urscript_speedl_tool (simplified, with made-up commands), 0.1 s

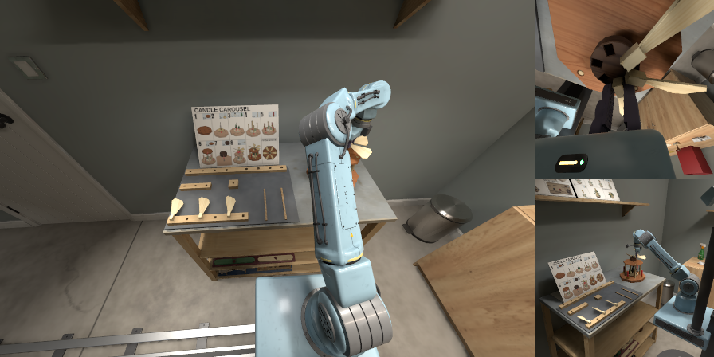R 347 446 616, -4 100 1, 73 2 68, 15. Base. Camera 660, 0 73 68, 100 0 0

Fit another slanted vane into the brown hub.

speedl(in_tool([0.001, 0.000, -0.020, 0.00, 0.00, 0.00]), a=5)
rq_move(164)
set_base([0.000, 0.000, 0.00])
